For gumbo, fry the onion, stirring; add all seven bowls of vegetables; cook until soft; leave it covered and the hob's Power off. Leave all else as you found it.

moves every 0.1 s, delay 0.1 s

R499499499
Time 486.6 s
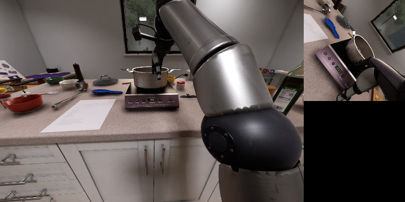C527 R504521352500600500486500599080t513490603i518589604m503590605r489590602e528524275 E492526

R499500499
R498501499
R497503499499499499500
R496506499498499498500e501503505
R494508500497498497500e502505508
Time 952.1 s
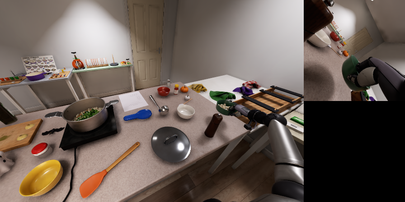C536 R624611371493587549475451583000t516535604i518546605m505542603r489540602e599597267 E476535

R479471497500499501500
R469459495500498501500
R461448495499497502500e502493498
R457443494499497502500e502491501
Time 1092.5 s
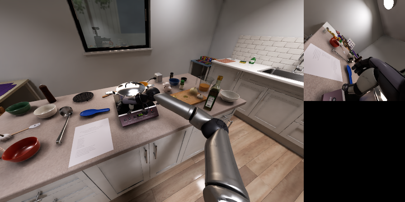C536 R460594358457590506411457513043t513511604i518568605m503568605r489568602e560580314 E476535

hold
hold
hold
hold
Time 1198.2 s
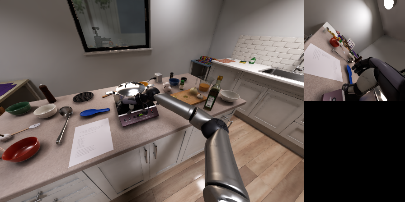C536 R460594358457590506411457513043t513511604i518568605m503568605r489568602e560580314 E476535

hold
hold
hold
hold
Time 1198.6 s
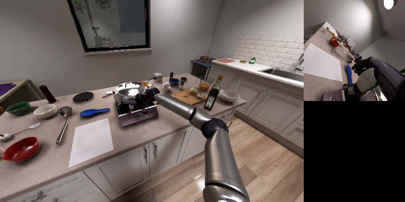C536 R460594358457590506411457513043t513511604i518568605m503568605r489568602e560580314 E476535

hold
hold
hold
hold
hold
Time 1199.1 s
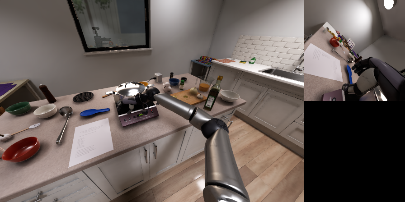C536 R460594358457590506411456513043t513511604i518568605m503568605r489568602e560580314 E476535

hold
hold
hold
hold
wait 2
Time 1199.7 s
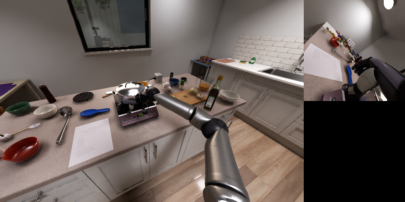C536 R460594358457590506411457513043t513511604i518568605m503568605r489568602e560580314 E476535

hold
hold
hold
hold
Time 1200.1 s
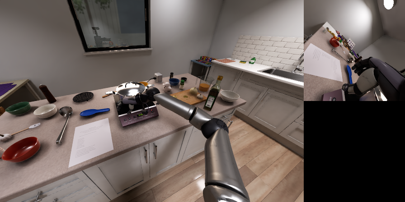C536 R460594358457590506411456513043t513511604i518568605m503568605r489568602e560580314 E476535

hold
hold
hold
hold
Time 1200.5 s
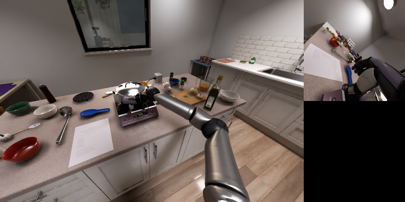C536 R460594358457590506411457513043t513511604i518568605m503568605r489568602e560580314 E476535

hold
hold
hold
hold
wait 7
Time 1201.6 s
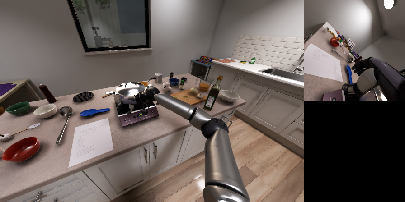C536 R460594358457590506411457513043t513511604i518568605m503568605r489568602e560580314 E476535

hold
hold
hold
hold
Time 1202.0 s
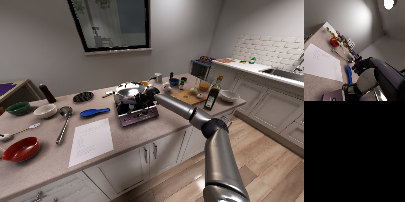C536 R460594358457590506411456513043t513511604i518568605m503568605r489568602e560580314 E476535

hold
hold
hold
hold
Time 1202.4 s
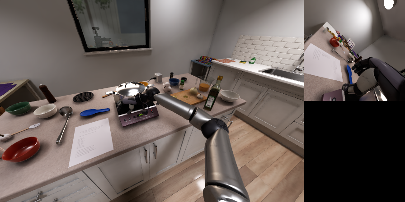C536 R460594358457590506411456513043t513511604i518568605m503568605r489568602e560580314 E476535

hold
hold
hold
hold
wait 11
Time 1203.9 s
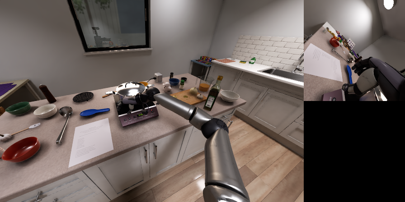C536 R460594358457590506411457513043t513511604i518568605m503568605r489568602e560580314 E476535

hold
hold
hold
hold
hold
